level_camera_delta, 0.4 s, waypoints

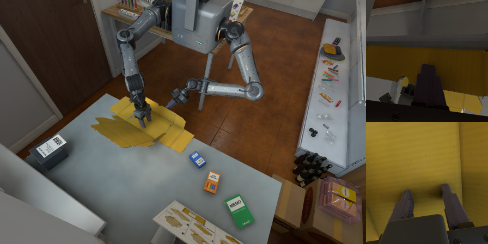R -166 919 699, 13 99 -8, -52 0 -85, 46. L -41 879 788, -69 56 -45, 55 0 -84, 0. Base. Camera 1705, 5 79 61, 100 -6 0

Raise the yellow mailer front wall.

R501507503500500500501 L502502502500500500500 B500500500
